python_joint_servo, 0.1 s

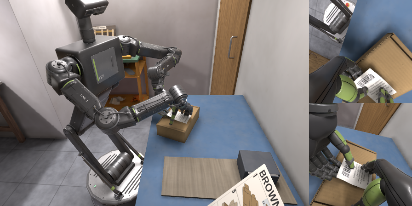R joints 64 10 -63 73 83 -77 -26, 474 59 101, -21 -6 -98, 12 99 -8, 96, tips 15 -12 123, 21 106 124, 3 107 126, -12 107 121, -28 104 102. L joints 70 38 -86 125 57 -84 -96, 420 94 102, 79 -11 -60, 61 5 79, 21, tips 15 -29 124, 21 -65 125, 4 -65 125, -12 -65 122, -27 -68 109. Torso joints 427. Base. Camera 798 -650 694, -46 71 -54, 86 51 -6
right.servo_j([1.111, 0.177, -1.102, 1.267, 1.446, -1.348, -0.460])
right.gripper.move(0.096)
right.move_thumb(0.015, -0.012, 0.123)
right.move_index(0.021, 0.106, 0.124)
right.move_middle(0.003, 0.107, 0.126)
right.move_ring(-0.012, 0.107, 0.121)
right.move_little(-0.028, 0.104, 0.102)
left.servo_j([1.226, 0.657, -1.497, 2.183, 1.002, -1.474, -1.670])
left.gripper.move(0.021)
left.move_thumb(0.015, -0.029, 0.124)
left.move_index(0.021, -0.065, 0.125)
left.move_middle(0.004, -0.065, 0.125)
left.move_ring(-0.012, -0.065, 0.122)
left.move_little(-0.027, -0.068, 0.109)
torso.move(0.427)
base.move(0.000, 0.000, 0.000)

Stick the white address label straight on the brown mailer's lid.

right.servo_j([1.113, 0.154, -1.135, 1.237, 1.448, -1.316, -0.463])
right.move_middle(0.004, 0.107, 0.126)
right.move_little(-0.028, 0.105, 0.102)
left.servo_j([1.225, 0.657, -1.498, 2.183, 1.000, -1.473, -1.669])
left.gripper.move(0.022)
left.move_thumb(0.015, -0.029, 0.125)
left.move_index(0.021, -0.066, 0.125)
left.move_middle(0.004, -0.064, 0.125)
left.move_little(-0.027, -0.067, 0.109)
